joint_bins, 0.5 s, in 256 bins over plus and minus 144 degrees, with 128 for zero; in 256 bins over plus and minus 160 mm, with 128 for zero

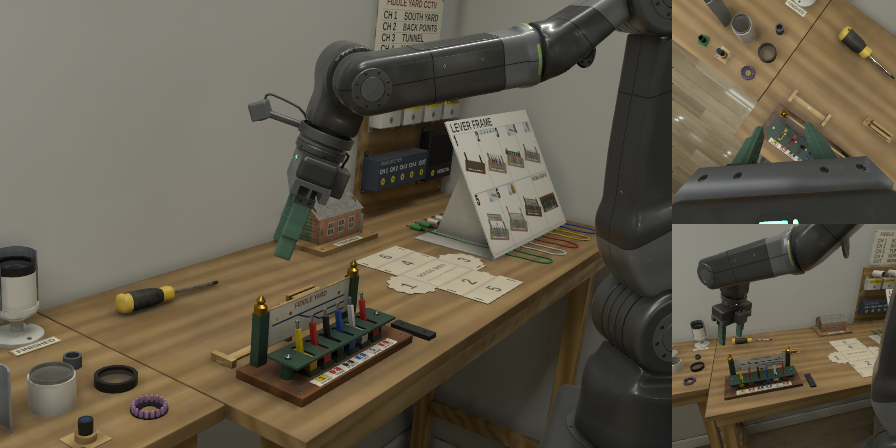R joints -36 19 84 -3 60 9, 509 235 189, 26 14 -96, 47 -88 0, 58. Torso joints 376. Base. Camera 104 1080 486, 36 -89 -28, -92 -39 8

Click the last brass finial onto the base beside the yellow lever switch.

126 117 134 128 133 130 182 128 128 128 128
